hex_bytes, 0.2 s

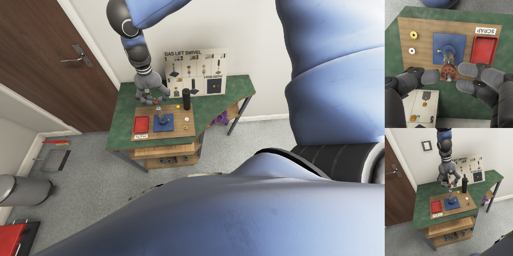R -189 530 447, 0 100 0, -100 0 -10, 26, tips 0 -25 158, 15 24 160, -15 24 161. Base. Camera 763, 0 88 48, 100 0 0

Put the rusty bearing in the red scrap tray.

7FE7F7801800800800E6180084C8008007B27F48007AA7F4800800800
